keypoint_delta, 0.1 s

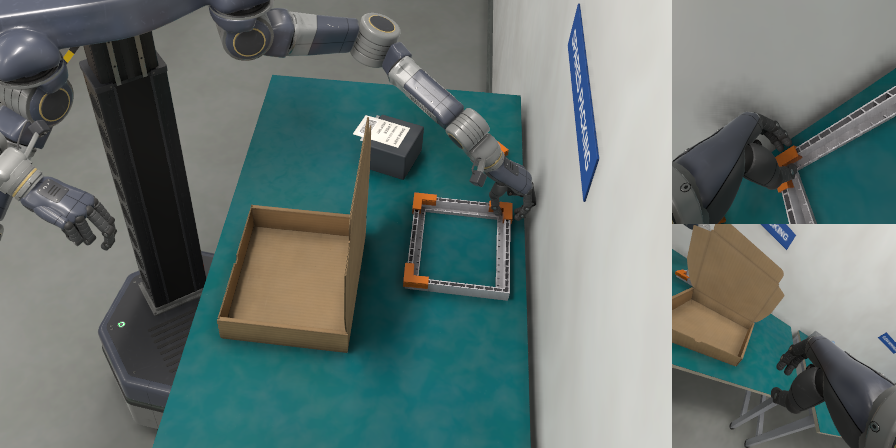R -410 1012 910, 25 97 -9, 91 -26 -33, 27, tips 15 26 124, 23 67 125, 6 68 125, -10 40 66, -21 39 60. L 374 1261 1212, 0 100 0, -99 0 14, 27, tips 15 -26 124, 24 -68 126, 6 -67 125, -10 -40 66, -21 -39 59. Base. Camera 1295, 0 73 68, 100 0 0

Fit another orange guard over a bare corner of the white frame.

R500500500504499499496501502t500500500m500500500r500500500l500500500 L494474522496501498507501504t500502500i500498500m500494501r500500500l501500500 B500500500
